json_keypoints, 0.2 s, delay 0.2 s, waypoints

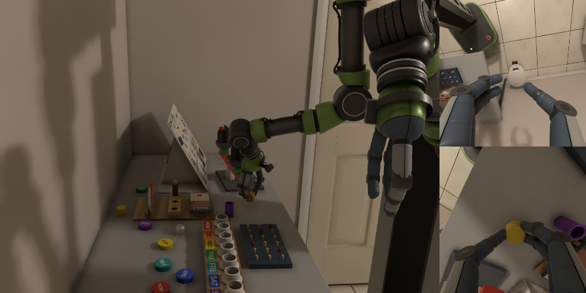R 236 -401 50, 0 0 -100, 92 38 0, 19, tips 0 -16 143, 12 20 146, -12 21 146. L 438 318 366, 0 0 -100, 57 82 0, 36, tips 0 27 146, 12 -26 147, -12 -26 147. Base. Camera 862 673 578, -41 -87 -28, -91 42 2
{"right": {"points": [235.4, -400.2, 169.6, 217.3, -408.1, 49.6, 253.7, -393.0, 49.6], "thumb": [0.0, -16.1, 143.1], "index": [11.5, 19.9, 146.2], "middle": [-11.5, 20.8, 146.0]}, "left": {"points": [438.7, 317.9, 485.8, 454.3, 340.7, 365.6, 422.4, 294.4, 365.9], "thumb": [0.0, 27.2, 145.5], "index": [11.5, -26.0, 146.8], "middle": [-11.5, -26.2, 146.8]}, "base": [0.0, 0.0, 0.000]}

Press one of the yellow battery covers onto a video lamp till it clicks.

{"right": {"points": [236.0, -410.2, 264.9, 224.5, -415.4, 145.0, 247.7, -405.8, 144.9], "thumb": [0.0, 16.0, 123.8], "index": [11.5, -10.2, 132.3], "middle": [-11.5, -9.2, 132.0]}, "left": {"points": [437.1, 317.3, 485.8, 454.0, 339.9, 366.0, 422.6, 294.5, 365.7], "thumb": [0.0, 26.6, 145.5], "index": [11.5, -25.8, 146.7]}, "base": [0.0, -0.3, 0.000]}
